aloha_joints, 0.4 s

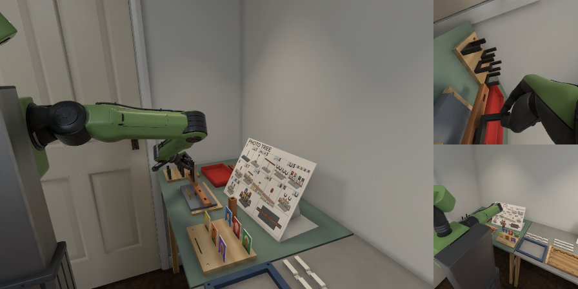R joints -34 85 113 -65 65, 412 -569 127, 0 -67 -74, 95 -22 21, 0, tips 11 39 124, 18 55 125, 7 43 66, -10 37 58. Torso joints 687. Base. Camera -651 -320 558, 90 -34 -28, -36 -93 -3
[-0.595, 1.475, 1.966, -1.134, 1.132, 0.00, 0.011, 0.039, 0.124, 0.018, 0.055, 0.125, 0.007, 0.043, 0.066, -0.010, 0.037, 0.058, 0.687, 0.000, 0.000, 0.000]

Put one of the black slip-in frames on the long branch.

[-0.584, 1.448, 1.950, -1.109, 1.114, 0.00, 0.017, 0.058, 0.117, 0.020, 0.036, 0.117, 0.007, 0.043, 0.066, -0.010, 0.037, 0.058, 0.687, 0.000, 0.000, 0.000]
